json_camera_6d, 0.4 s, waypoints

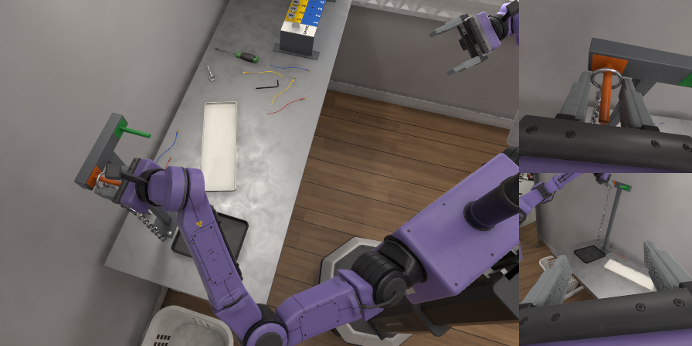R 464 -303 879, -90 43 -9, -43 -90 -1, 94. L -310 20 726, -84 -5 54, 30 -87 39, 39. Base. Camera 1166, -3 -42 -91
{"right": {"position": [0.464, -0.303, 0.879], "rotation": [0.083, -0.031, -0.996, -0.432, -0.902, -0.008], "gripper": 0.094}, "left": {"position": [-0.310, 0.020, 0.726], "rotation": [-0.452, -0.489, -0.746, 0.297, -0.871, 0.391], "gripper": 0.039}, "base": [0.000, 0.000, 0.000]}

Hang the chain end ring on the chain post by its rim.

{"right": {"position": [0.463, -0.303, 0.879], "rotation": [0.083, -0.031, -0.996, -0.432, -0.902, -0.008], "gripper": 0.094}, "left": {"position": [-0.311, 0.021, 0.729], "rotation": [-0.454, -0.489, -0.745, 0.297, -0.871, 0.391], "gripper": 0.058}, "base": [0.000, 0.000, 0.000]}
